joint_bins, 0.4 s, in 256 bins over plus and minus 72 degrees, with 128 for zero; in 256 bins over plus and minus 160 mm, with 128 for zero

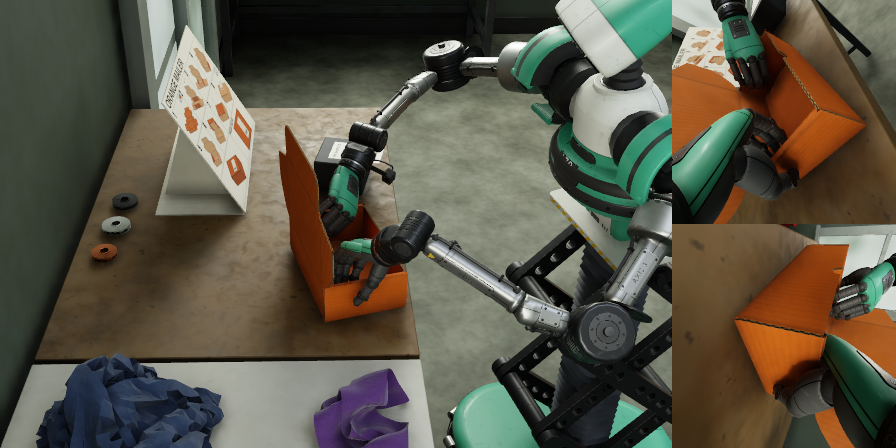R joints 64 63 -70 110 70 -29 -63, 570 -166 34, 76 -5 -65, -1 100 -8, 4, tips 15 39 123, 20 58 124, 4 58 125, -12 58 121, -27 58 109. L joints 50 29 -37 97 65 -73 -55, 554 60 47, 37 0 -93, -3 100 -2, 28, tips 15 -27 124, 21 -71 125, 4 -69 124, -13 -65 122, -27 -68 109. Torso joints 240. Base. Camera 919 1228 1011, -23 -80 -56, -96 27 1

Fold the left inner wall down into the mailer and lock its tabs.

128 128 128 128 128 128 128 0 128 128 128 128 128 128 128 128 128 128 128 128 128 128 128 116 134 126 141 108 151 124 20 128 125 128 128 129 128 128 129 129 128 128 128 128 130 128 128 128 128 128
